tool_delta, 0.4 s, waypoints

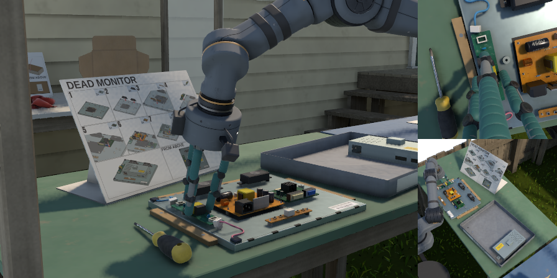R -26 315 942, -18 95 25, 42 -16 90, 41. Base. Camera 362, 0 20 98, 100 0 0

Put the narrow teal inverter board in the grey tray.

R500500501500501500477 B500500500
